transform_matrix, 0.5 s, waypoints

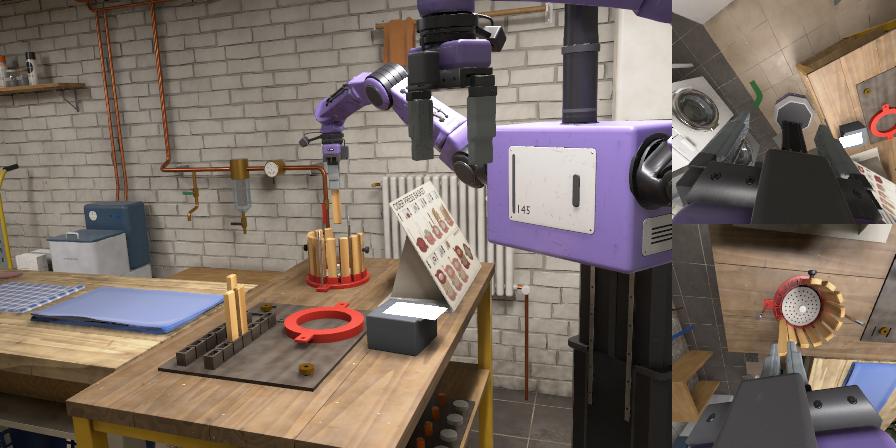R 141 -786 272, 1 1 -100, 59 80 2, 11. L 536 210 436, 0 0 -100, 0 -100 0, 94. Base. Camera 1006 772 494, -48 -86 -19, -87 49 -6
right matrix: -0.805 0.594 0.009 0.141 0.594 0.804 0.013 -0.786 0.001 0.015 -1.000 0.272; gripper: 0.011
left matrix: 1.000 0.000 0.001 0.536 0.000 -1.000 0.000 0.210 0.001 0.000 -1.000 0.436; gripper: 0.094
base: 0.000 0.000 0.000

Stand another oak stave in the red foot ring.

right matrix: -0.773 0.634 0.014 0.129 0.634 0.774 -0.005 -0.794 -0.014 0.004 -1.000 0.192; gripper: 0.000
left matrix: 1.000 0.001 0.000 0.536 0.001 -1.000 0.000 0.210 0.000 0.000 -1.000 0.436
